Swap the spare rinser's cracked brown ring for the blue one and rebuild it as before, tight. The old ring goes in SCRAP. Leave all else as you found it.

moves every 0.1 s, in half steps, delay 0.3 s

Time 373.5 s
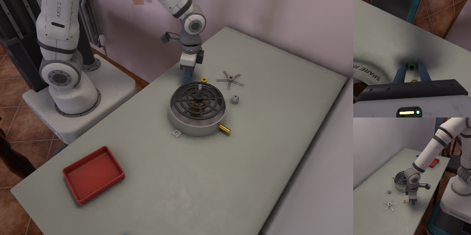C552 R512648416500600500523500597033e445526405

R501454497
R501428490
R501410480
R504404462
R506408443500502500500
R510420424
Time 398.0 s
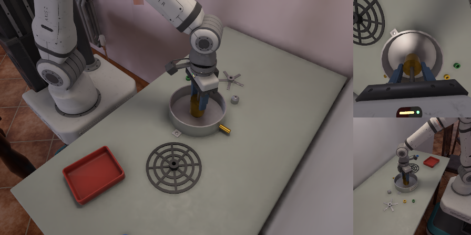C552 R518634374500600500455500589047e442524392

R500496500500390500500
R500496500500392500500
R500496500500392500500
R500496500498392501500
R500496500498392501500
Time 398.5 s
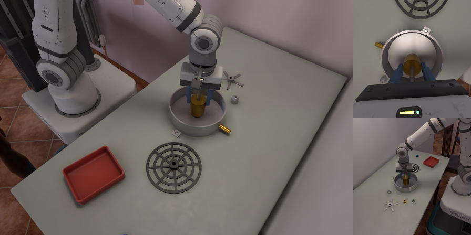C552 R518634374500600500400500507047e441524392

R502496499498398501510
R502496499498428501500
R502496499498464501500
R500498500498486501500
R498500501
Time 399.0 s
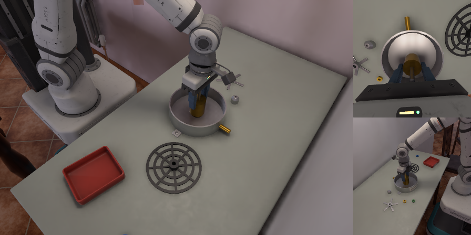C552 R518634374500600500440500420047e441524392

hold
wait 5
R500502500
hold
hold
hold
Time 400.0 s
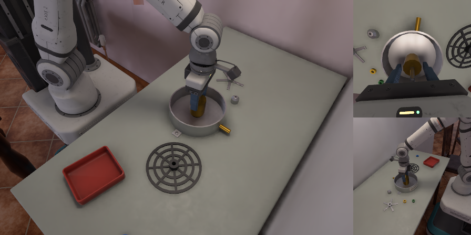C552 R518633374500600500454500411057e441524392

R500500500500546500500
R500500500502592499500
R500500500502608499500
R500498500500608500500
R500498500500608500500
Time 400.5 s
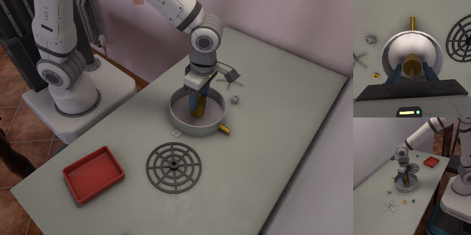C552 R518633374500600500435500424057e441524392

R500500500500608500500
R500500500500608500500
R500500500500608500500
R498500501500610500500
R500500500500610500500
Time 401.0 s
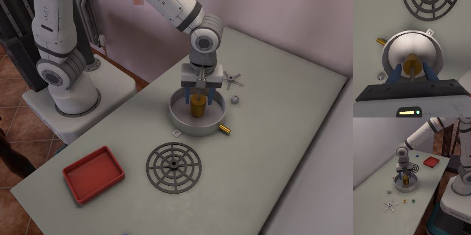C552 R518633374500600500400500506057e441524392

R500500500499608498500
R500500500499608498500
R500500500500608500500
R500500500502608499500
R500500500502608499500
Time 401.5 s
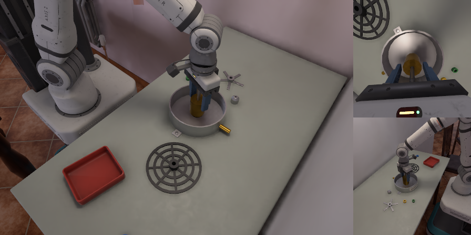C552 R518634374500600500462500593057e441524392

R498498501500610500500
R500500500500610500500
R500500500500608500500
R500500500500608500500
R500500500499608498500
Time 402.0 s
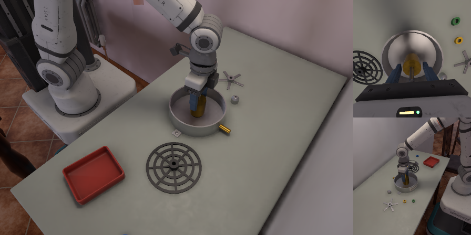C552 R518633374500600500551500586057e441524392

R500500500499608498500
R500498500502608499500
R500498500502608499500
R500500500500610500500
R500500500500610500500
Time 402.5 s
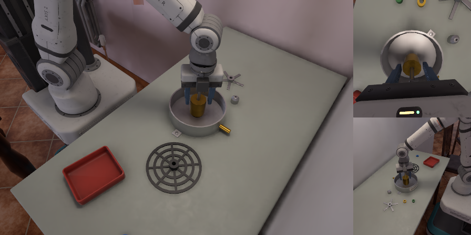C552 R518633374500600500600500491057e441524392

R500500500500602500460
R500500500499570498460
R500500500499536498460
R500500500500514500460
R500500500500504500490
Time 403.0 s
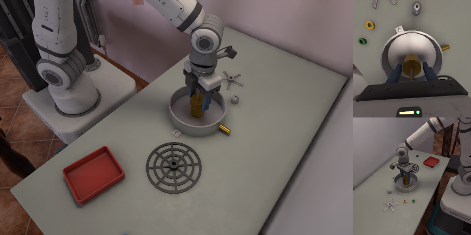C552 R518633374500600500548500412052e442524392

R500500500500500500490
R500500500500498500490
hold
R500500500500500500500
hold
hold
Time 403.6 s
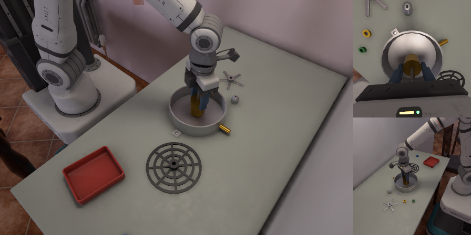C552 R518634374500600500539500408047e441524392

R500498500500454500500
R500498500500408500500
R500498500500394500500
R500498500500392500500
R500498500498392501500
R500498500498392501500
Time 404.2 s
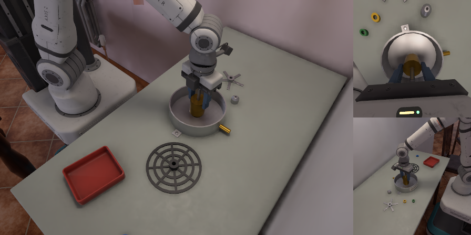C552 R518633374500600500575500434047e441524392

R500498500500390500500
R502498499501390502500
R502498499501392502500
R502498499499392503500
R502498499498392501500
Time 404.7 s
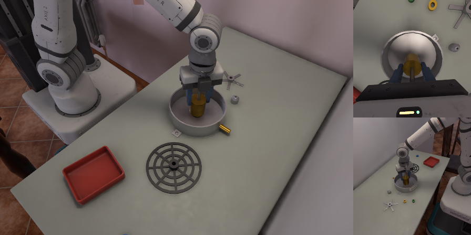C552 R518633374500600500596500529047e441524392

R502498499498392501500
R502498499498390501500
R502498499498390501500
R502498499498392501500
R503498501498392501500
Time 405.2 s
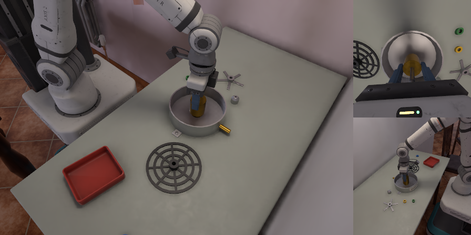C552 R517633374500600501525499597047e441524392

R503498501497392499500
R503498501497392499500
R503498501497390499500
R503496501499390498500
R503496501499392498500
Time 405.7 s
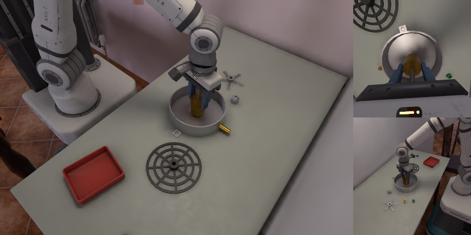C552 R517633374500600501438499578047e441524392

R501496502499392498500
R501494502500392500500
R501492502500392500500
R501492502500390500500
R501490502500396500500
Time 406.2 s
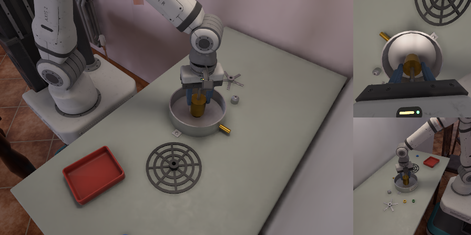C552 R518633374500600500401500487047e441524392

R500492500500430500500
R500496500500466500500
R500498500500486500500
hold
hold
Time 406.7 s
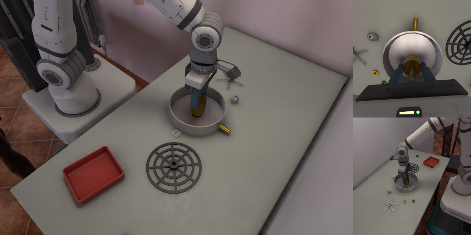C552 R518632374500600500451500413047e441524392

R498478501
R498458501
R497440499
R499432498
R500424500
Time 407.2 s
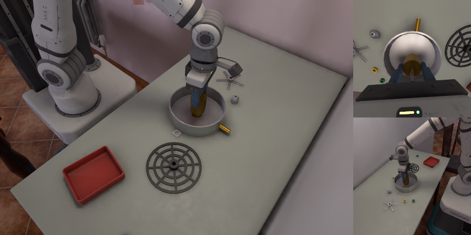C552 R518629374500600500454500411047e440524392

R498424501
R500426500
R501432502500502500500
R501446509500508500500
R503462522500520500500
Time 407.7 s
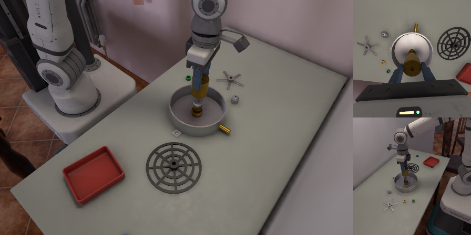C552 R518610374500600500454500411047e433522394

R506484549500544500500
R509502573500568500500
R512512585500588500500
R513520582502600499500
R512524578501606497500
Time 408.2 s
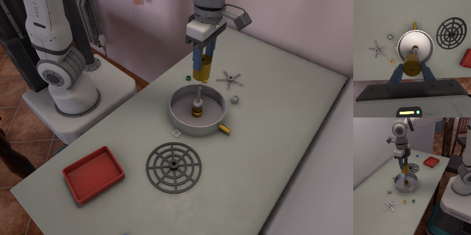C552 R519600379500600500439500421047e429521396

R510526574502608499500
R510528570502608499500
R509530566500608500500
R508530564500608500500
R508534564502606499500
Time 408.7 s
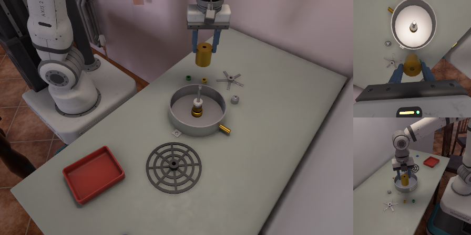C552 R522607403500600500401500511047e432521400

R510540563502606499500
R510548563502608499500
R509560561502604499500
R507570555502596499500
R505572537500574500500
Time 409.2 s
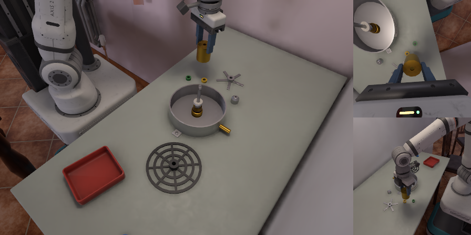C552 R524618421500600500456500590047e438523404

R502564518500546500500
R501544504502522499500
R498524501
R499508498
hold
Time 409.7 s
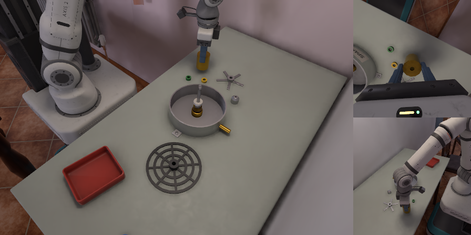C552 R526635431500600499520501598047e449527410

hold
R499502498498500501515
R500500500
hold
hold
hold
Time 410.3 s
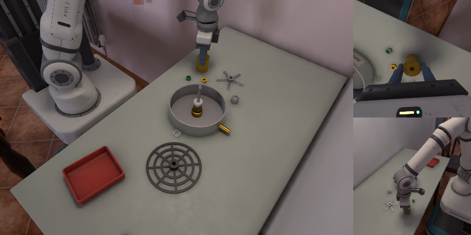C552 R526638431500600500523500597047e450528410

R500496500
R499482498
R499466498500500500479
R497454492
R498448482
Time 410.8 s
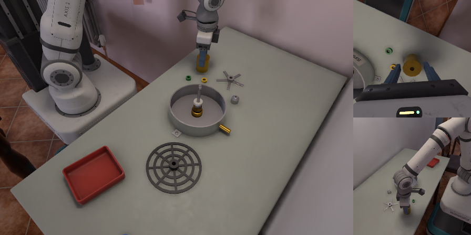C552 R526638431500600500523500597062e450528410

R493444457
R490444433
R488448415
R485456407
R484464403
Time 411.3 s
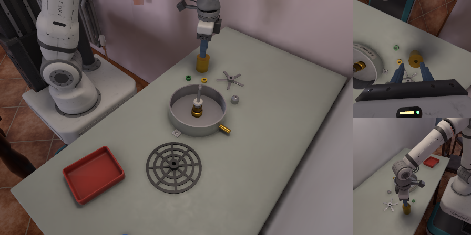C552 R525626426500600500523500597041e444525407

R486468402
R485474400
R485480400
R486488402
R488494408
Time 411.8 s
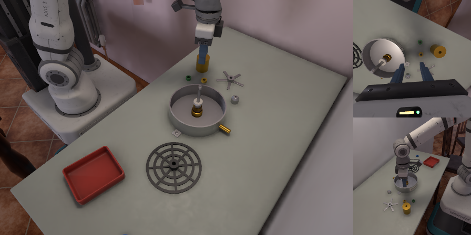C552 R522615404500600500523500597041e434522400

R490506430
R492520455
R499542479
R500560493
R500572500
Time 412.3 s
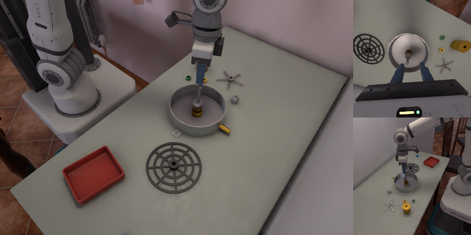C552 R518611377500600501523499597041e432522395

R500572500
R501560502
R501542502500500500479
R498522501
R500508500
